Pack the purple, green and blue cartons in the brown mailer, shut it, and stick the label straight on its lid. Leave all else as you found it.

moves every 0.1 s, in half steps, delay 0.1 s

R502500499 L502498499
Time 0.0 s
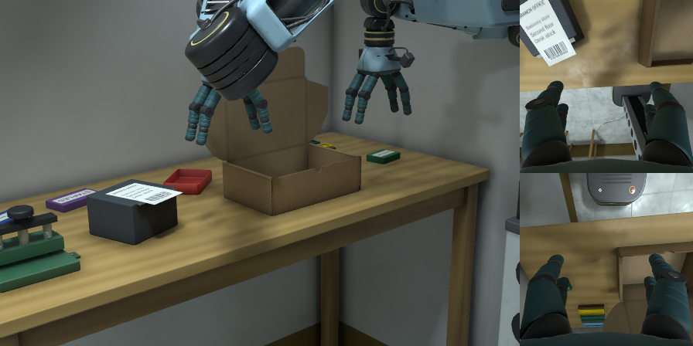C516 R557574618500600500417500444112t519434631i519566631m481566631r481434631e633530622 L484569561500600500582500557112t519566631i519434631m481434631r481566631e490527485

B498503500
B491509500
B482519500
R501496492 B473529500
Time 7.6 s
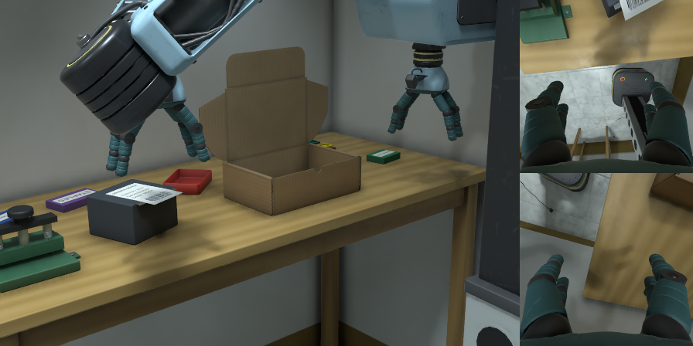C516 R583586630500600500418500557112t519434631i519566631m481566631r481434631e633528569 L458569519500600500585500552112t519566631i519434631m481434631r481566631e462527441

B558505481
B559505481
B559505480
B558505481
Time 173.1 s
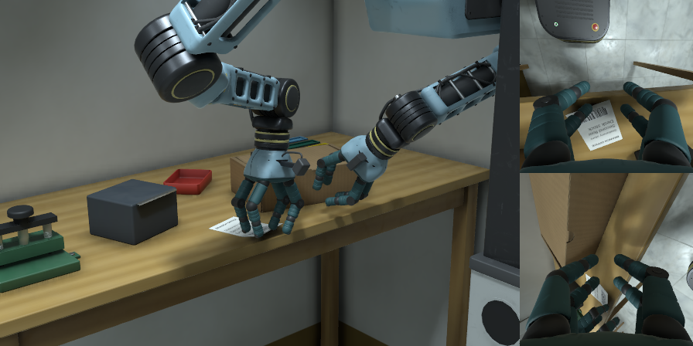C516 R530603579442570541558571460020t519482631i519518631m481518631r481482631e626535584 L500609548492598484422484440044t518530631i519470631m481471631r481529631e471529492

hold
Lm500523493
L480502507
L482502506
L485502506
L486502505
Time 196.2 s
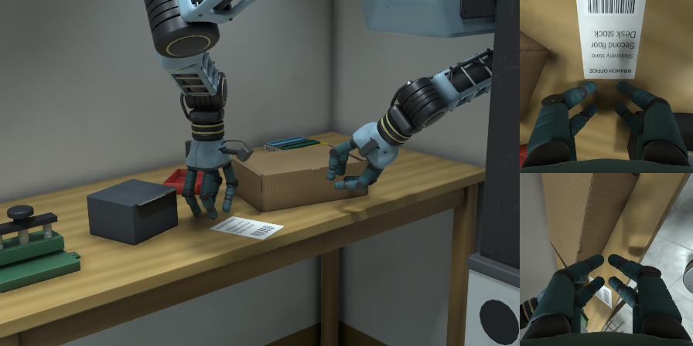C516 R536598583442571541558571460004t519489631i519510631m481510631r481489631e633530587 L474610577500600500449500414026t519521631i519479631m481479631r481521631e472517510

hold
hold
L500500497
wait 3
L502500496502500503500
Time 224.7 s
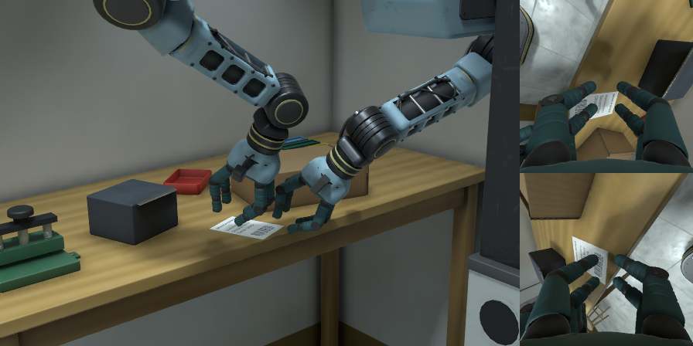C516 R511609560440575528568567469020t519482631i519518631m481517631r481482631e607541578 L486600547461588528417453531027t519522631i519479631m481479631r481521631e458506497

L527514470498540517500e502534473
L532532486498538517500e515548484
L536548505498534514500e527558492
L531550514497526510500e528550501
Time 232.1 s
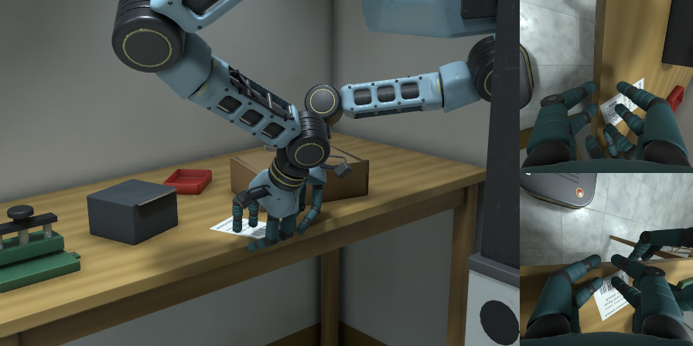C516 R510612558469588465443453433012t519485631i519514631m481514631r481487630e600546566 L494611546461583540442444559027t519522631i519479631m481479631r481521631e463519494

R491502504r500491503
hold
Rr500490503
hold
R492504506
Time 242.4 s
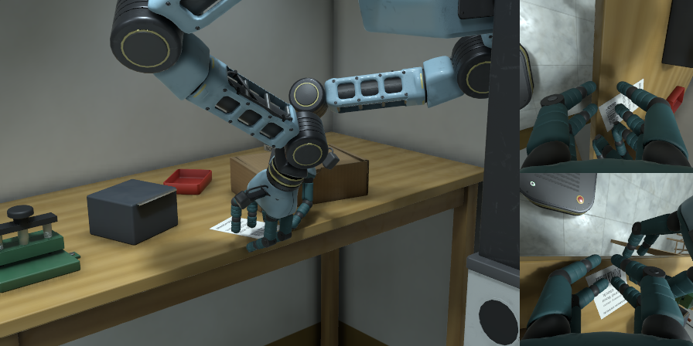C516 R506609560475589461439455435012t519485631i519514631m481514631r481495627e594544567 L493612547461583540442445559027t519522631i519479631m481479631r481521631e463519494

R505498496500500500500r500491504
hold
hold
R500498500
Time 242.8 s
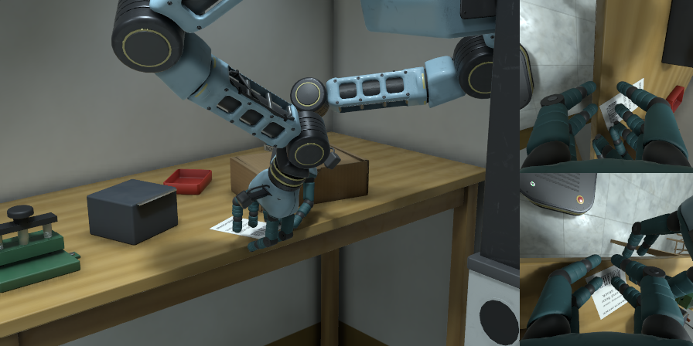C516 R507609559475589461439455435012t519485631i519514631m481514631r481486631e594544567 L494611546461583540442444559027t519522631i519479631m481479631r481521631e463519494

hold
hold
hold
hold
R503500500
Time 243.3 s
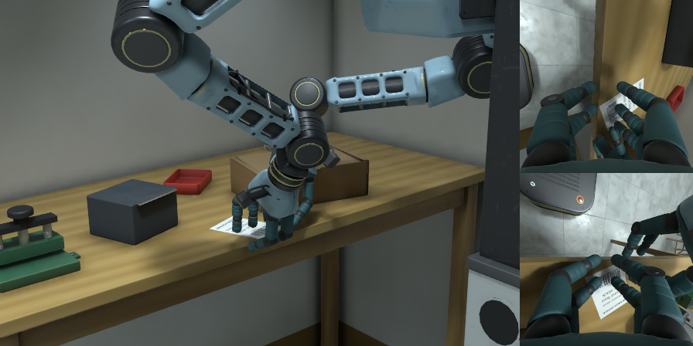C516 R507609559475589461439455435012t519485631i519514631m481514631r481486631e594544567 L494611546461583540442444559027t519522631i519479631m481479631r481521631e463519494

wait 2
R510490510 L503504500
R516484521 L504506502
R520480530 L502508503
R519480528 L501508504
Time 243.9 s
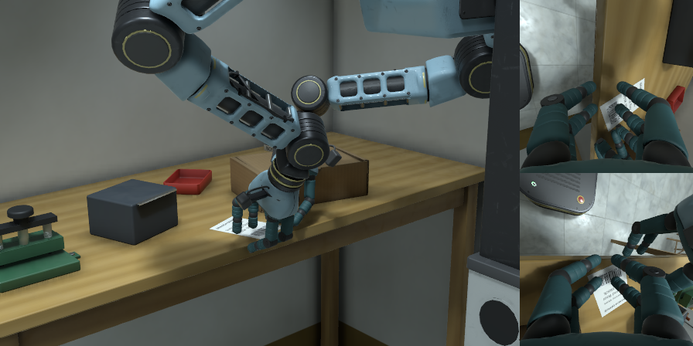C516 R508608561475589462439455435012t519485631i519514631m481514631r481486631e596544568 L494612546461583540442445559027t519522631i519479631m481479631r481521631e464519494

R514486519 L498506504
hold
L498500501
L498500501
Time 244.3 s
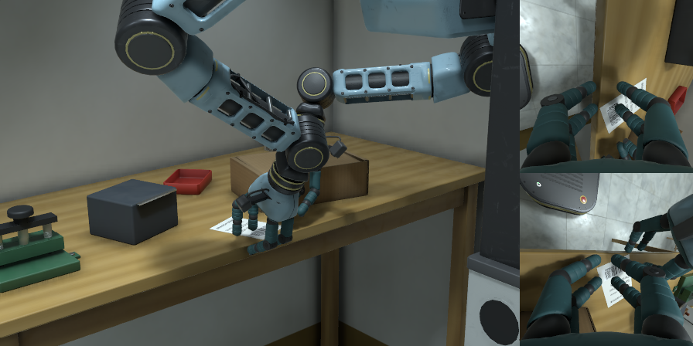C516 R510606565475589462439455435012t519485631i519514631m481514631r481486631e598544570 L494613547461583540442445559027t519522631i519479631m481479631r481521631e464520495

hold
L500500503
hold
hold
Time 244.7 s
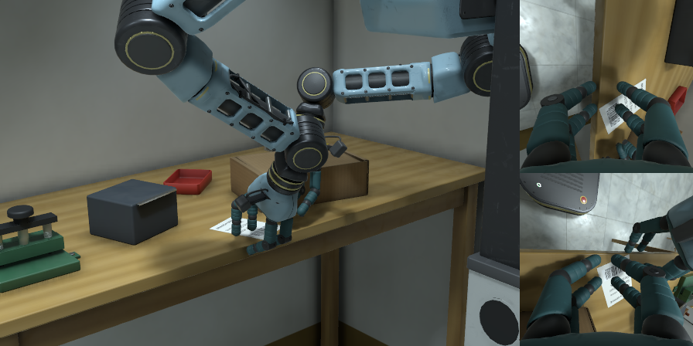C516 R510606565475589461439455435012t519485631i519514631m481514631r481486631e598544570 L493613548461583540442445559027t519522631i519479631m481479631r481521631e464520495

L500498500
hold
hold
Lm500502500
hold
Lm500503499
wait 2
Lm500503499
L500498500
L500496500m500504499
L500494500
L502494499
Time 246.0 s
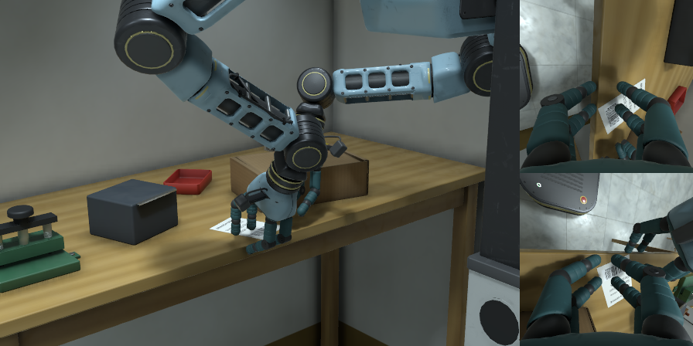C516 R510606565475589461439455435012t519485631i519514631m481514631r481486631e598544570 L493613548461583540442445559027t519522631i519479631m481478631r481521631e464520495

L502494499
Lm500505500
L500496500
L500496500
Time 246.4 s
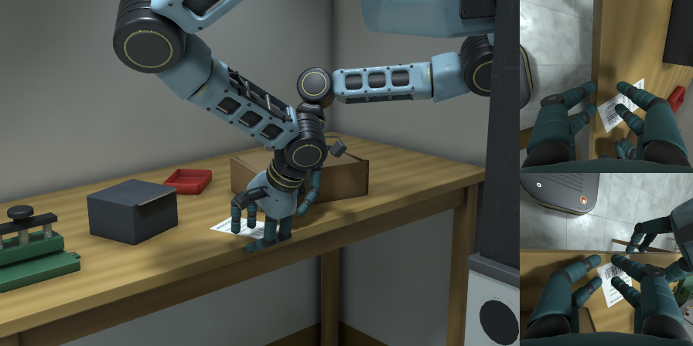C516 R510606565475589461439455435012t519485631i519514631m481514631r481486631e598544570 L493612548461583540442445559027t519522631i519479631m481478631r481521631e464519495

hold
Lm500505499
Lm500505498
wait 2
L508492491m500505498
L514486482502498499500
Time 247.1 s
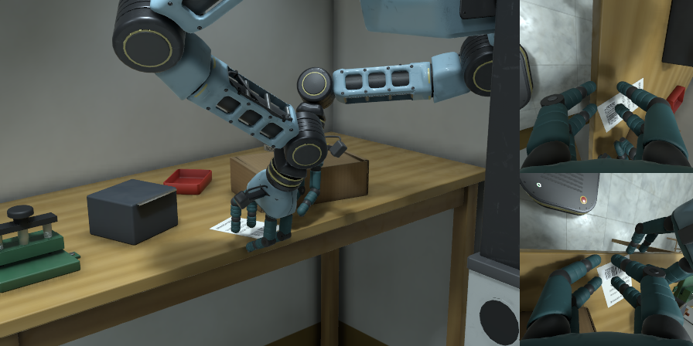C516 R510606565475589461439455435012t519485631i519514631m481514631r481486631e598544570 L493612548461583540442445559027t519522631i519479631m481479631r481521631e464519494

L516484478501490492500m500504499
L512488479502482483500m500498501
L505490484502474476500m500497501
L501492484504468472500
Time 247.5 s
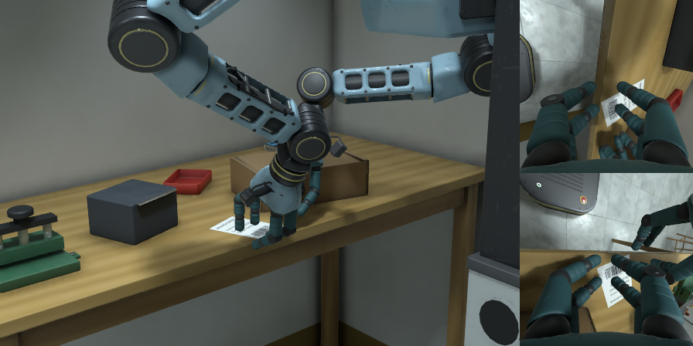C516 R510606565475589461439455435012t519485631i519514631m481514631r481486631e598544570 L495610544464585538435448555027t519522631i519479631m481482630r481521631e462519492

L501492484504466469500m500498501
L500492483504464469500
L500492483504466469500
L501492484504466469500
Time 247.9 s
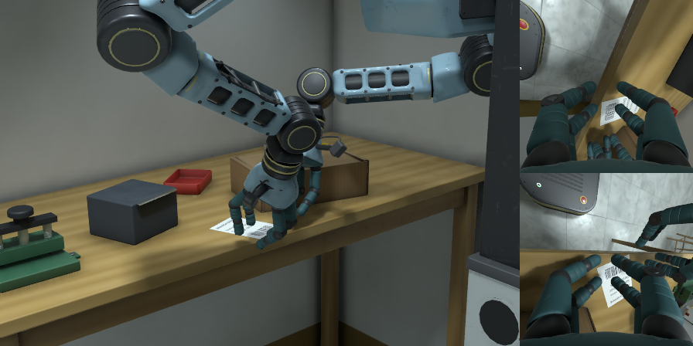C516 R510606565475589461439455435012t519485631i519514631m481514631r481486631e598544570 L495608542472590534417460538027t519522631i519479631m481479631r481521631e460517486

L501492484504466469500
L501494484504464469500
L500494483504464469500
L500494483504464469500
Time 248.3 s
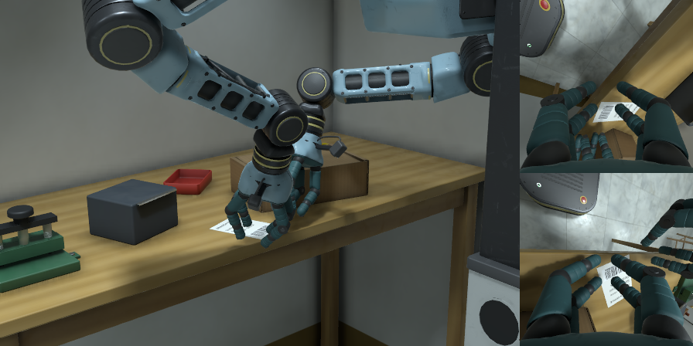C516 R510606565475589461439455435012t519485631i519514631m481514631r481486631e598544570 L495607539483593531405476518027t519522631i519479631m481479631r481521631e457516479

L499492486504466469500
L496492491504466469500
L492494499503466468500
L489496508505464466500e493484480
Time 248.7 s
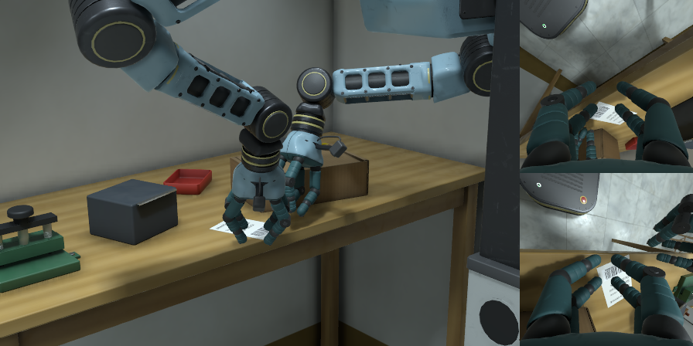C516 R510606565475589461439455435012t519485631i519514631m481514631r481486631e598544570 L495606537494595531400495497027t519522631i519479631m481479631r481521631e456514472

L485498516506464468500
L483498520504464469500
L483498520504466469500
L483498520504466469500
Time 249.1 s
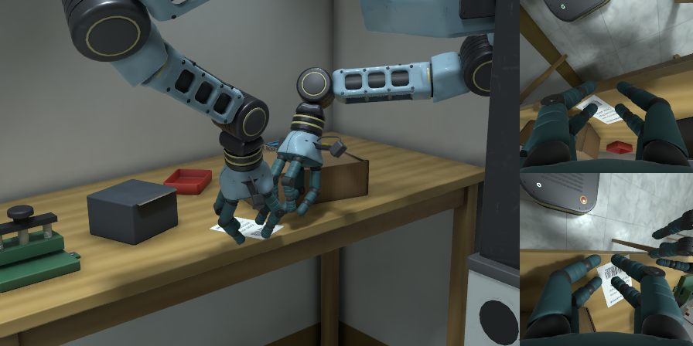C516 R510606565475589461439455435012t519485631i519514631m481514631r481486631e598544570 L492606540505594533404514476027t519522631i519479631m481479631r481521631e455512469

L480498520504466469500
L483498520504464469500
L483498520504464469500
L483498520504464469500
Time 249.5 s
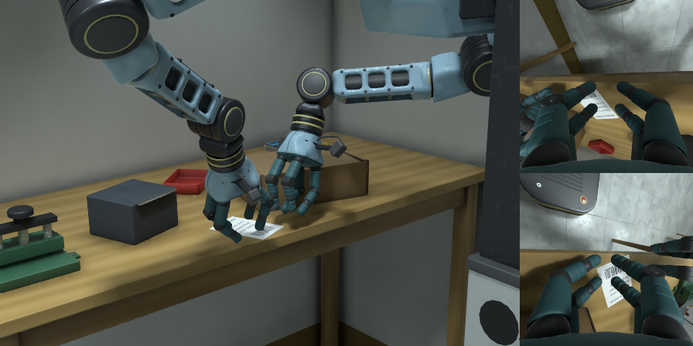C516 R510606565475589461439455435012t519485631i519514631m481514631r481486631e598544570 L489606543516591538416532457027t519522631i519479631m481479631r481521631e454511467

R504500492504496499500 L483498520504466469500
R506500481510494497500 L482498519504466469500
R505502464519490496500 L482498519504466469500
R503504450522488496500 L482498519504464469500
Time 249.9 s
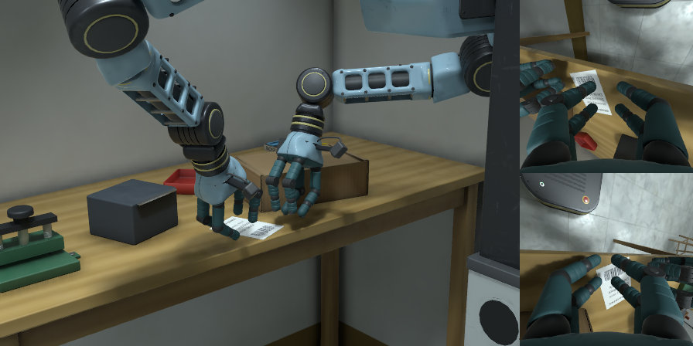C516 R510606563477590464441458432012t519485631i519514631m481514631r481486631e598544570 L486606547524586544434548442027t519522631i519479631m481479631r481521631e454510466

R493508440518490497500 L484498519506466471500
R484510439510494497500 L487498520505470474500
R477510442 L494504519504478479500
R474510449 L503510518502484486500
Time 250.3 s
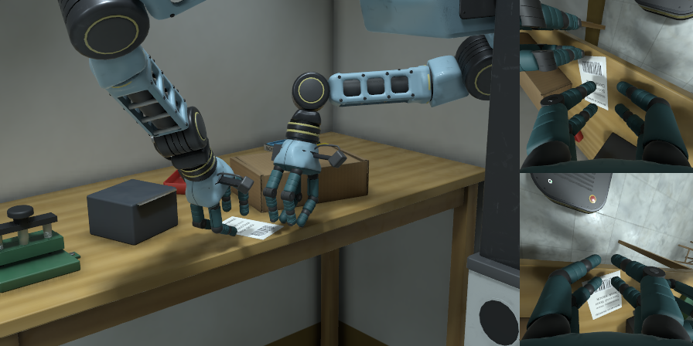C516 R509607553480594472443466425012t519485631i519514631m481514631r481486631e596545567 L483605551529580552456559432027t519522631i519479631m481479631r481521631e454511466

R477510460 L510514517
R483510470 L516514515
R487510480 L513510510
R490512487
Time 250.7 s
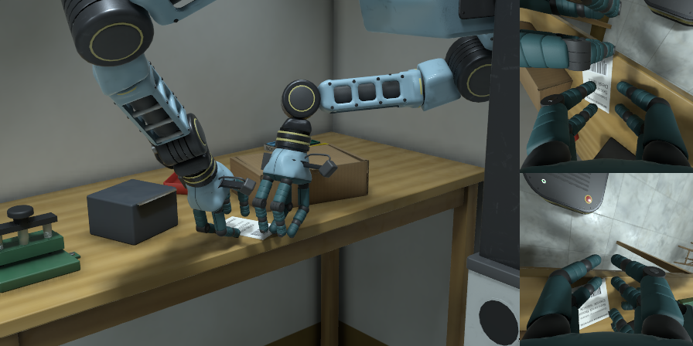C516 R505610547481594472443466425012t519485631i519514631m481514631r481486631e591545563 L484608554530579554462562431027t519522631i519479631m481479631r481521631e455513468

R494508495
hold
hold
hold
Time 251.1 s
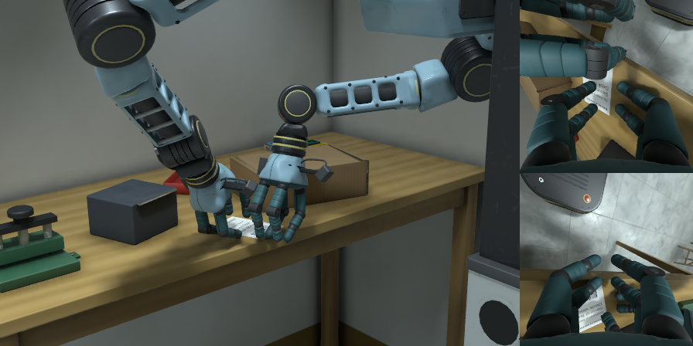C516 R503611546481594472443466425012t519485631i519514631m481514631r481486631e589545561 L485608554530579554462561431027t519522631i519479631m481479631r481521631e456514469

hold
hold
L504498499
L506498501
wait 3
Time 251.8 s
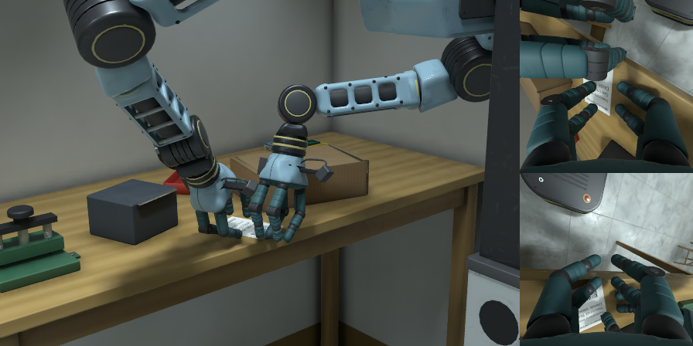C516 R503611546481594472443466425012t519485631i519514631m481514631r481486631e589545561 L485608554530579554462561431027t519522631i519479631m481479631r481521631e456514469

R503500500
R502500503
R502502503
hold
R503502500
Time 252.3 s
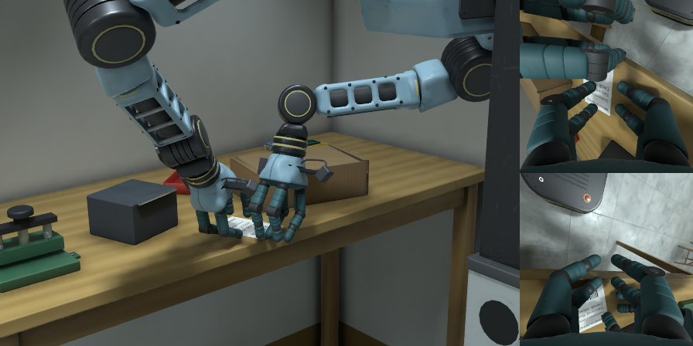C516 R503611546481594472443466425012t519485631i519514631m481514631r481486631e589545562 L485608554530579554462561431027t519522631i519479631m481479631r481521631e456514469

R502502499
hold
Rr500499500
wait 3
Rr500498501
hold
hold
R501500502r500497501
hold
R498500501
R498500501
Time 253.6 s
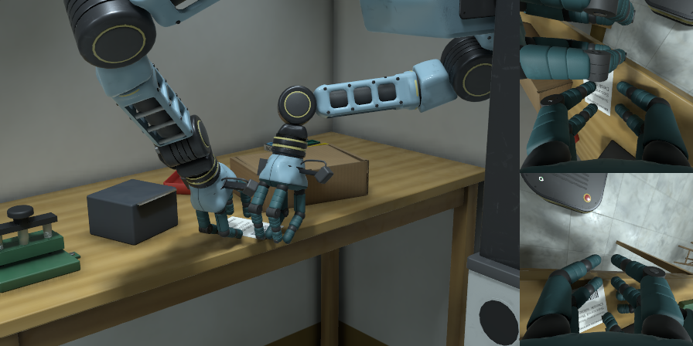C516 R503612546481594472443466425012t519485631i519514631m481514631r481486631e589544561 L485608554530579554462561431027t519522631i519479631m481479631r481521631e456514469

R497500502
hold
R500498503
hold
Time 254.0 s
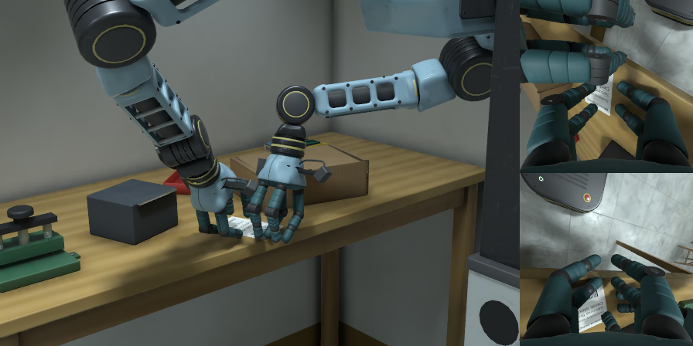C516 R502611546481594472443466425012t519485631i519514631m481514631r481486631e588544561 L485608554530579554462561431027t519522631i519479631m481479631r481521631e456514469

Rr500497502
R498500504
hold
hold
Rr500496501
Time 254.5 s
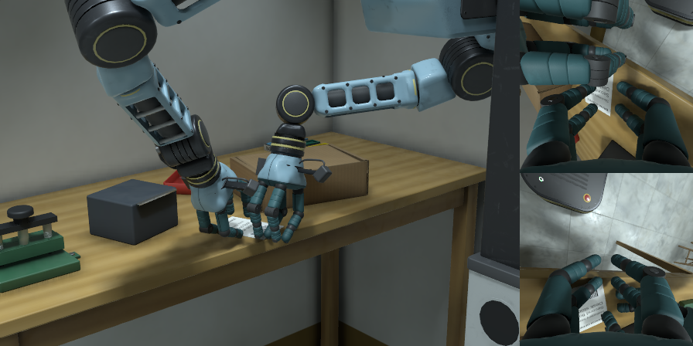C516 R502611546481594472443466425012t519485631i519514631m481514631r481486631e588544561 L485608554530579554462561431027t519522631i519479631m481479631r481521631e456514469

hold
hold
R498500501
R498498501
hold
Rr500496501
R500498503
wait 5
Rr500498500
hold
hold
hold
R497498502
hold
Rr500499501
hold
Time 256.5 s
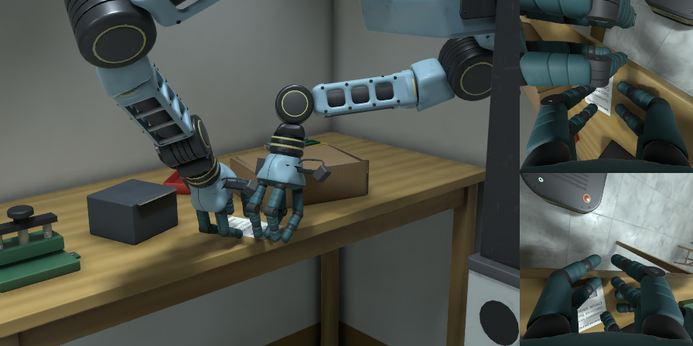C516 R502611546481594472443466425012t519485631i519514631m481514631r481484631e588544561 L485608554530579554462561431027t519522631i519479631m481479631r481521631e456514470

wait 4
R498498504500500503500r500500499
R498498504496500505500
hold
R499496506494500505500r500501500
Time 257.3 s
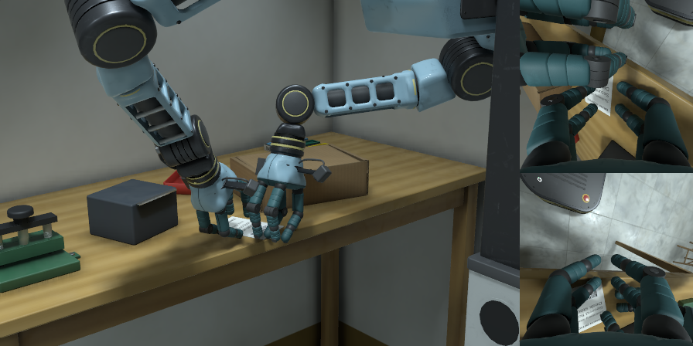C516 R502611546480594471443465426012t519485631i519514631m481514631r481484631e588544561 L485608554530579554462561431027t519522631i519479631m481479631r481521631e456514470

R499496506494498505500
R499496506494498505500
R501496504495500506500r500502500
R501496504496500505500
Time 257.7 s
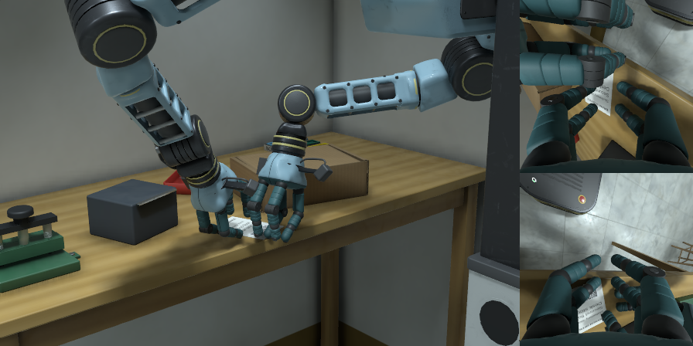C516 R502611546479592467444461427012t519485631i519514631m481514631r481484631e589544562 L485608554530579554462561431027t519522631i519479631m481479631r481521631e456514470

R500496503496500505500
hold
Rr500502499
Rr500503499
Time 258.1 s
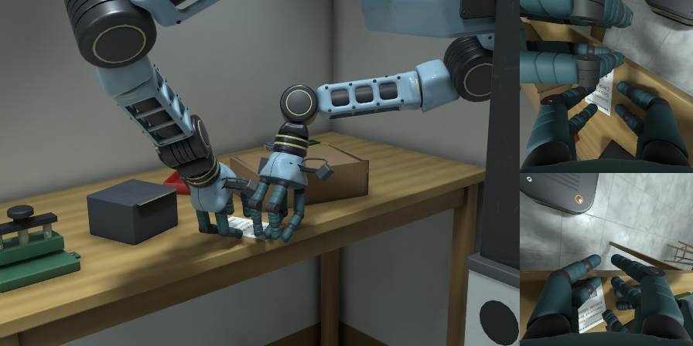C516 R502611546477591465445458428012t519485631i519514631m481514631r481484632e590545562 L485608554530579554462561431027t519522631i519479631m481479631r481521631e456514469

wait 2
R500496503500500503500
R499496506498500504500r500504498
R499496506496500505500
R502498503494500505500r500501499
R504498499494500505500r500499501
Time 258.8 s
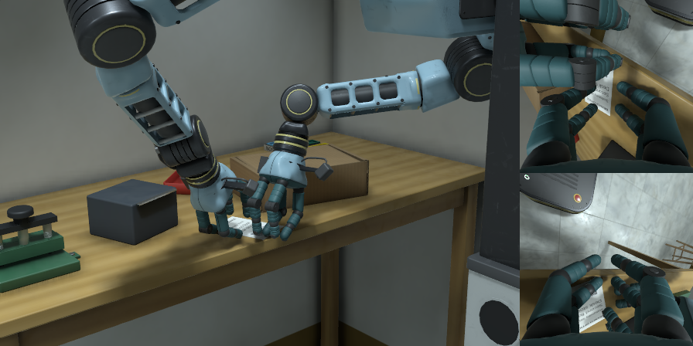C516 R502610547476590464445456428012t519485631i519514631m481514631r481487630e590545562 L485608554530579554462561431027t519522631i519479631m481479631r481521631e456514469

R506498501494500505500r500498501
R506496501495498504500
R503496500495500504500
R503498500497500502500
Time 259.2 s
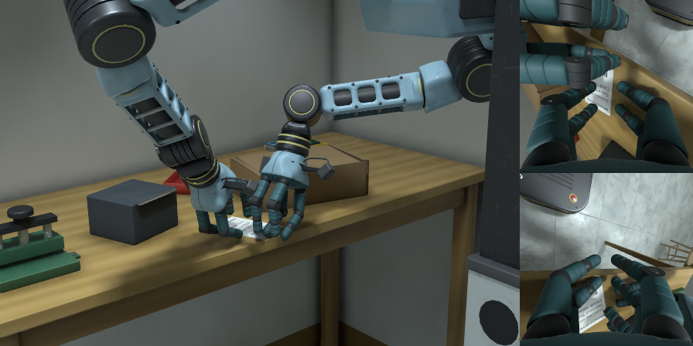C516 R502610547473588460446452430012t519485631i519514631m481514631r481486631e592545563 L485608554530579554462561431027t519522631i519479631m481479631r481521631e456514469

R503498500497500502500
hold
hold
hold
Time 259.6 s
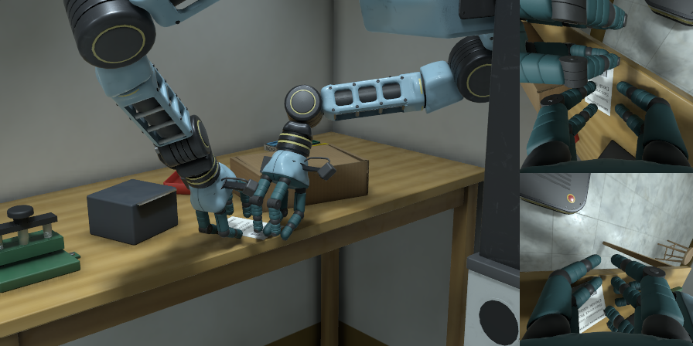C516 R502610547472587459447450431012t519485631i519514631m481514631r481486631e592545563 L485608554530579554462561431027t519522631i519479631m481479631r481521631e456514469

R516492501t500497500i500504500m500504500r500496500 L494486492
R528486504503498500500 L489476486501502502500
R530486507508490501500t500497500 L491476482499510506500
R524490509516482505500 L501484482497522510500
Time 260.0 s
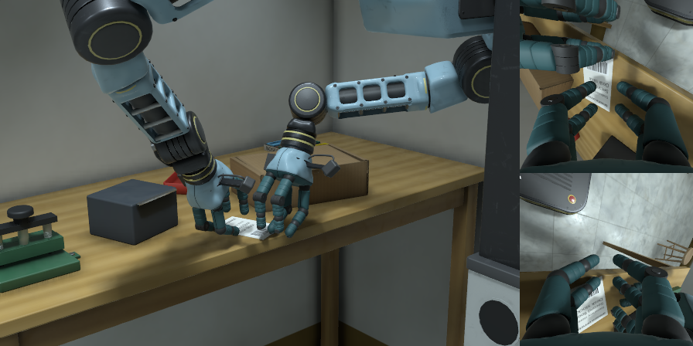C516 R505608548473587459448451430018t519483631i519517631m481517631r481483631e594546563 L483606553530579554462562431027t519522631i519479631m481479631r481521631e455512468

R515494514523474508500 L508494481494532515500
R512496516527468510500 L512498483493538518500e494486515
R510494517527466510500 L514500482494540519500
R512494516530464510500 L517500482494542519500
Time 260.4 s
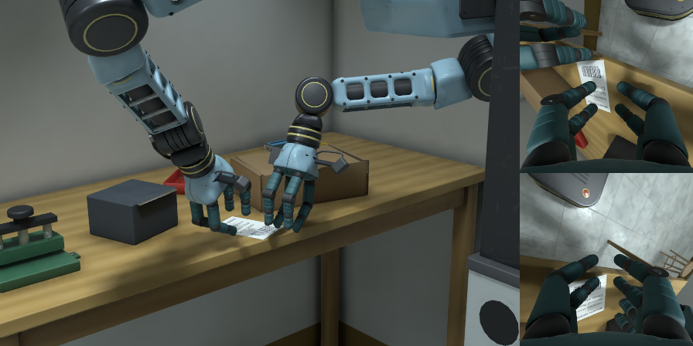C516 R507608550474591467462459417020t519482631i519518631m481518631r481482631e597545566 L484605550532583545444555438027t519522631i519479631m481479631r481521631e454510467

R512494516530466510500 L516498481494542519500
R511496514530466510500 L516498481493542520500
R512496516530466510500 L516500481493542520500
R512496516530464510500 L517500482493542520500
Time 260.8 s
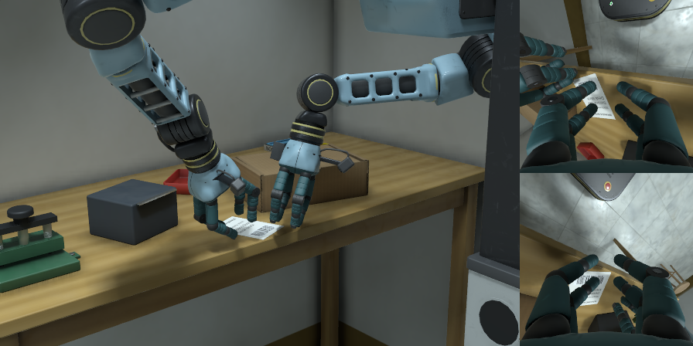C516 R509607553474594479482474405020t519482631i519518631m481518631r481482631e599544569 L486605546532588534424546453027t519522631i519479631m481479631r481521631e453508470

R512496516530464510500 L517500482493542520500
R512496516530466510500 L517500482493542520500
R512496516530466510500 L517500480493542520500
R512496516530466510500 L517500480493542520500
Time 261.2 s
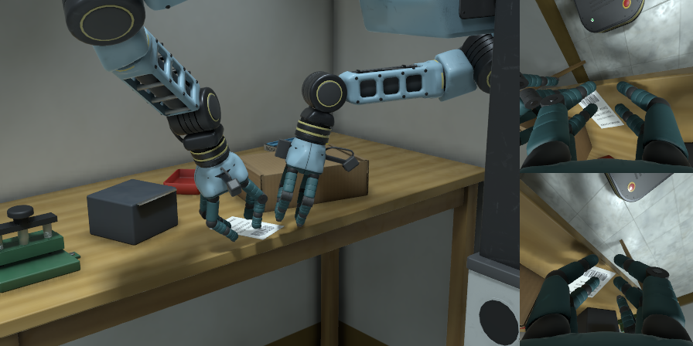C516 R511606557472596490504491400020t519482631i519518631m481518631r481482631e601543573 L489606543528593523410534473027t519522631i519479631m481479631r481521631e453507473

R512496516530466510500 L517500480494542519500e499492528
R512496516530466510500 L517500482493542518500
R512496516530464510500 L518502484492542519500
R512496516530464510500 L519502488493542520500
